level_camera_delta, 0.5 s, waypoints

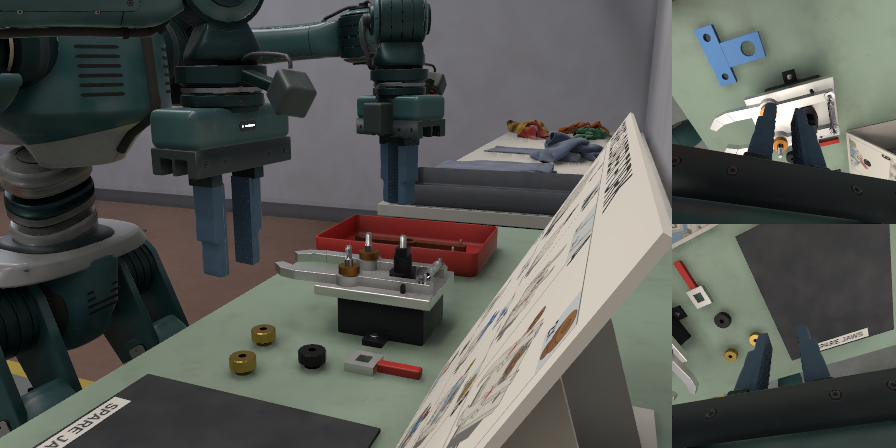R -88 142 481, 0 100 1, -54 0 -84, 27. L 77 145 750, 1 100 -1, 60 -1 -80, 17. Base. Camera 294, 0 24 97, 100 2 0

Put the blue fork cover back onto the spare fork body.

L465574582501592501500 B500500500
